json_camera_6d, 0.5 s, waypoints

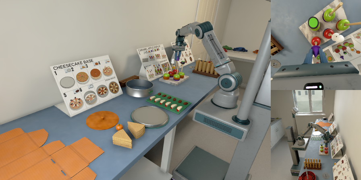R 391 -296 1557, -3 91 42, -93 14 -35, 22. Base. Camera 544, 3 -91 -42
{"arm": {"position": [0.391, -0.296, 1.557], "rotation": [0.377, 0.396, -0.837, -0.926, 0.135, -0.353], "gripper": 0.022}, "base": [0.000, 0.000, 0.000]}

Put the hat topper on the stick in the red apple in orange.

{"arm": {"position": [0.390, -0.284, 1.562], "rotation": [0.377, 0.396, -0.837, -0.926, 0.135, -0.353], "gripper": 0.042}, "base": [0.000, 0.000, 0.000]}
